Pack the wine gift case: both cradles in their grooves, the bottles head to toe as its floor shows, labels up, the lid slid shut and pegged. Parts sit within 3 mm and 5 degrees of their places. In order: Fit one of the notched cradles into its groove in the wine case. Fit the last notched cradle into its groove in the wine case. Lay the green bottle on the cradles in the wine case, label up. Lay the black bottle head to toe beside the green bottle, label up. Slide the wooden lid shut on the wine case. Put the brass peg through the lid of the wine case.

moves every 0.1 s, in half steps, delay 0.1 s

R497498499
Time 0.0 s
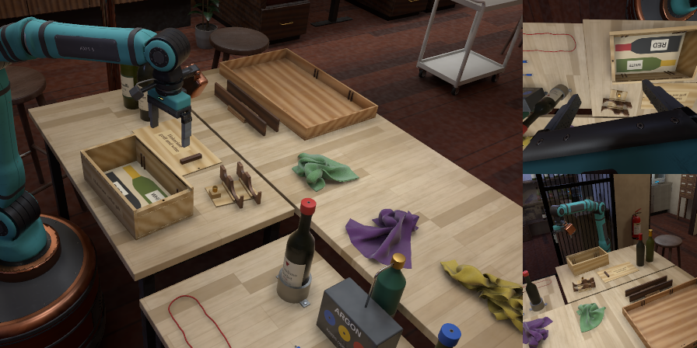C537 R454689528500600500425500566110

B498498500
B492492500
B485484501
B477476501
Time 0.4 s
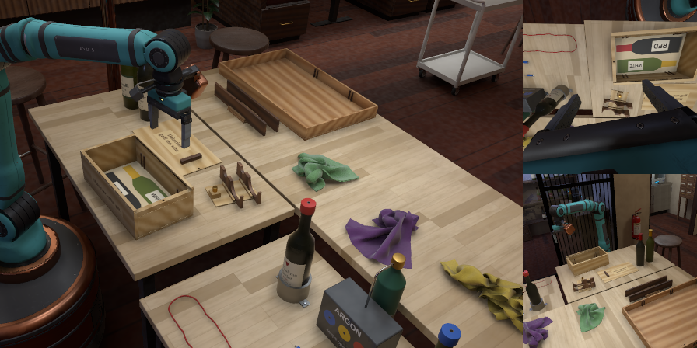C537 R455689526500600500425500566110

B470469501
B464463501
B459458502
B455454502
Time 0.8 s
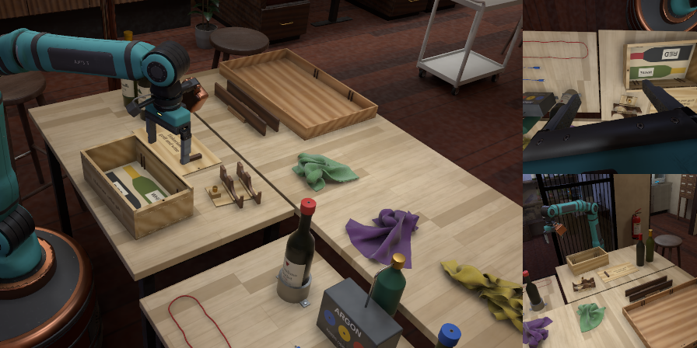C537 R456689507500600500425500566110

B453451502
B452450501
B452450501
B453452501
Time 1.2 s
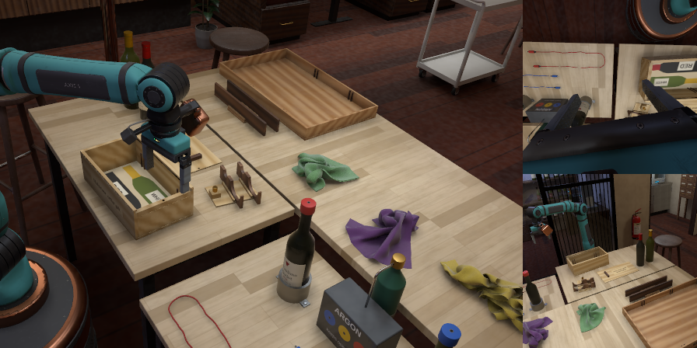C537 R459689479500600500425500566110

B456455502
B460459502
R497496502 B465464501
B471471501
